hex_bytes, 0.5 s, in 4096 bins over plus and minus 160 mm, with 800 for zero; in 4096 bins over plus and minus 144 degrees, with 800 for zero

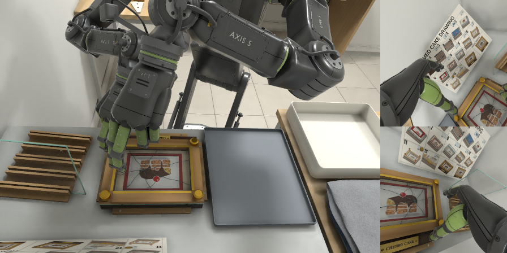R -128 532 434, 0 100 0, -47 1 -88, 96, tips 15 -12 123, 23 106 124, 6 106 125, -10 40 66, -21 39 60. L -64 363 287, 0 100 0, 39 0 92, 96, tips 15 12 123, 23 -106 124, 6 -106 125, -10 -40 66, -21 -39 60. Base. Camera 1452, 7 75 66, 100 -9 0

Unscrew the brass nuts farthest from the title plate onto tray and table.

8408B88378127B88B14CB8048F880F80B6FC8137FF70C8018008008008008008004F89A6B368028029634CE80370980F80B9048137FF8F4801800800800800800800800800800
